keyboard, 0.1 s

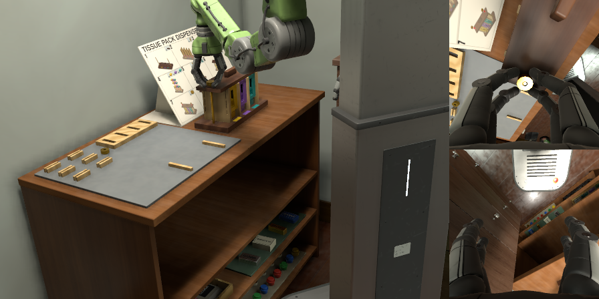R 377 546 1571, 0 100 0, -95 0 -32, 126, tips 18 -74 147, 18 74 147, -18 74 147, -18 -74 147. L -80 506 1661, 0 100 0, 99 0 -15, 14, tips 19 15 147, 18 -15 147, -18 -16 147, -18 15 147. Base. Camera 672, -3 41 91, 100 7 0

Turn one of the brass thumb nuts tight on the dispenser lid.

L> e1 x9 thumb 0 -2 0 index 0 2 0 middle 0 2 0 ring 0 -2 0
